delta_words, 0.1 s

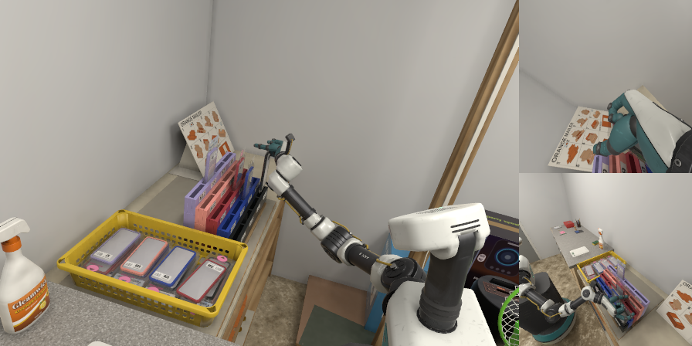R 89 517 1297, -78 5 62, 62 1 79, 47, tips 9 5 125, 21 42 63, 3 90 126, -10 38 59, -21 38 54. Base. Camera 1650, 6 45 89, 99 -13 0

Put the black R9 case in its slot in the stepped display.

R left 1 down 6 close 15t500503500i500501500m501493500r500500500l501500500 B500500500
